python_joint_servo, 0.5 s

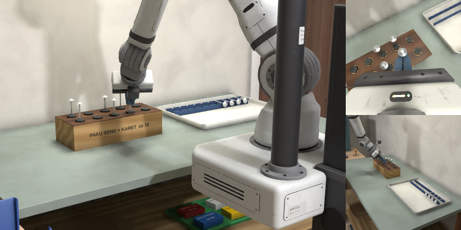R joints -23 30 127 -104 34 146, 583 96 113, 64 -31 -70, -44 -90 0, 2. Torso joints 574. Base. Camera -813 948 506, 78 -56 -26, -58 -81 0
arm.servo_j([-0.410, 0.515, 2.208, -1.816, 0.591, 2.555])
arm.gripper.move(0.002)
torso.move(0.574)
base.move(0.000, 0.000, 0.000)

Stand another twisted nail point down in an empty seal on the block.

arm.servo_j([-0.396, 0.512, 2.216, -1.839, 0.586, 2.568])
arm.gripper.move(0.000)
